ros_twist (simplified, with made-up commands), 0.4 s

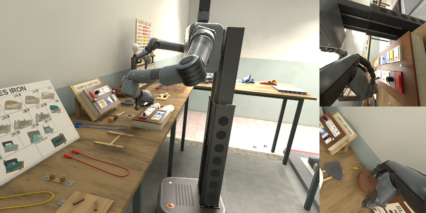R 441 -431 253, 0 0 -100, 98 17 0, 71, tips 16 3 124, 28 91 125, 6 91 125, -13 40 66. L 343 109 106, 20 -65 -73, 83 51 -22, 0, tips 17 -35 108, 24 -51 109, 6 -44 65, -13 -42 58. Base. Camera 233 1245 463, 2 -95 -30, -100 -4 6

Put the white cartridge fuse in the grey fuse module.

right_twist: {linear: {x: 0.000, y: 0.000, z: 0.000}, angular: {x: 0.00, y: 0.00, z: 0.00}}
right_gripper: {position: 0.072}
right_thumb: {thumb_x: 0.000, thumb_y: 0.000, thumb_z: 0.000}
right_index: {index_x: 0.000, index_y: 0.000, index_z: 0.000}
right_middle: {middle_x: 0.000, middle_y: 0.000, middle_z: 0.000}
right_ring: {ring_x: 0.000, ring_y: 0.000, ring_z: 0.000}
left_twist: {linear: {x: -0.006, y: 0.010, z: -0.022}, angular: {x: -0.07, y: -0.05, z: -0.03}}
left_gripper: {position: 0.000}
left_thumb: {thumb_x: 0.000, thumb_y: 0.005, thumb_z: 0.003}
left_index: {index_x: 0.000, index_y: -0.005, index_z: 0.003}
left_middle: {middle_x: 0.000, middle_y: 0.003, middle_z: 0.006}
left_ring: {ring_x: 0.000, ring_y: 0.003, ring_z: 0.005}
cmd_vel: {linear: {x: 0.000, y: 0.000}, angular: {z: 0.000}}
